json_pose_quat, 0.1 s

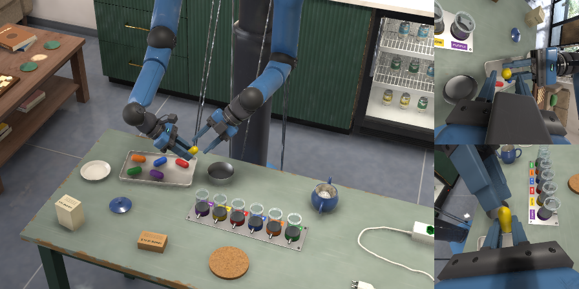R 509 120 136, -35 68 -64, 89 46 0, 24. L 485 154 175, 53 -50 -69, 5 -79 61, 42. Base. Camera 1713 1006 1403, -65 -42 -64, -55 84 1
{"right": {"position": [0.509, 0.120, 0.136], "rotation": [0.360, -0.472, -0.773, -0.222], "gripper": 0.024}, "left": {"position": [0.485, 0.154, 0.175], "rotation": [0.303, 0.913, 0.110, 0.252], "gripper": 0.042}, "base": [0.000, 0.000, 0.000]}

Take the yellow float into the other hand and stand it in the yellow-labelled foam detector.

{"right": {"position": [0.509, 0.120, 0.135], "gripper": 0.000}, "left": {"position": [0.494, 0.147, 0.165], "rotation": [0.300, 0.913, 0.109, 0.252]}}
